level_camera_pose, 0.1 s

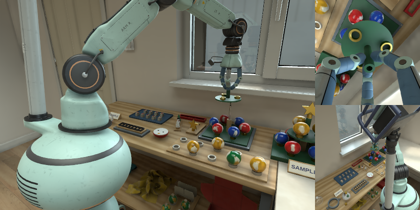R 321 209 837, -1 100 0, 51 0 86, 10, tips 0 -12 145, 14 7 146, -11 6 146. Base. Camera 450, -1 32 95, 100 4 0
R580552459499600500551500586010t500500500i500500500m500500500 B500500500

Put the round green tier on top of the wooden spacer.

R583553457499600500550500587000t502510494i482491490m513493492
